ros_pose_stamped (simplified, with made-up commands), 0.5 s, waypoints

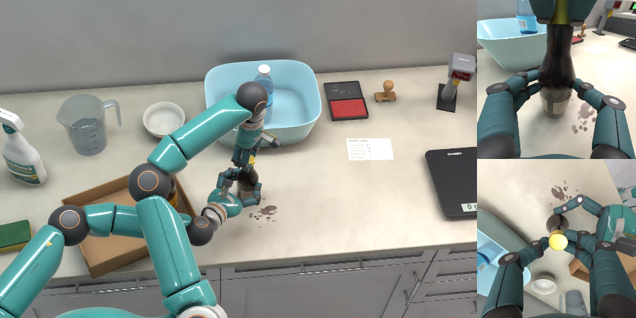R 526 -384 178, 0 0 -100, -80 60 0, 19, tips 0 -18 145, 12 19 146, -12 18 146. L 519 -379 85, 75 -58 -31, -61 -79 -1, 47, tips 0 32 145, 12 -32 146, -12 -32 146. Camera -491 -222 1630, 57 -8 -82, -10 -99 2
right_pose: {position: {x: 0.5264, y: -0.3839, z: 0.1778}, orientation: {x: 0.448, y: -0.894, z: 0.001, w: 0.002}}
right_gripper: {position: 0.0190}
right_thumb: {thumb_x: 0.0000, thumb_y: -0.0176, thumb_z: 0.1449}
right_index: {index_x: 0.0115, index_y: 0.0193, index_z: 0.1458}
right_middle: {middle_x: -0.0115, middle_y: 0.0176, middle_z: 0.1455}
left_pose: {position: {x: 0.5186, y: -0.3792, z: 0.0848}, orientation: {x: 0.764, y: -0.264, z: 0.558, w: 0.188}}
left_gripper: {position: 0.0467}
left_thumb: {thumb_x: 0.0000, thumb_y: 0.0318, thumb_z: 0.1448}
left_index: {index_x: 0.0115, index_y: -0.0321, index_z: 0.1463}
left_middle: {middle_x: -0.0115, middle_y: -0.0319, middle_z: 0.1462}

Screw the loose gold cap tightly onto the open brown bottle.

right_pose: {position: {x: 0.5241, y: -0.3867, z: 0.1747}, orientation: {x: 0.020, y: -1.000, z: 0.000, w: 0.001}}
right_gripper: {position: 0.0044}
right_thumb: {thumb_x: 0.0000, thumb_y: 0.0022, thumb_z: 0.1360}
right_index: {index_x: 0.0115, index_y: 0.0038, index_z: 0.1403}
right_middle: {middle_x: -0.0115, middle_y: 0.0042, middle_z: 0.1409}
left_pose: {position: {x: 0.5187, y: -0.3793, z: 0.0849}, orientation: {x: 0.765, y: -0.262, z: 0.558, w: 0.189}}
left_gripper: {position: 0.0317}
left_thumb: {thumb_x: 0.0000, thumb_y: -0.0016, thumb_z: 0.1319}
left_index: {index_x: 0.0115, index_y: -0.0053, index_z: 0.1383}
left_middle: {middle_x: -0.0115, middle_y: -0.0049, middle_z: 0.1382}
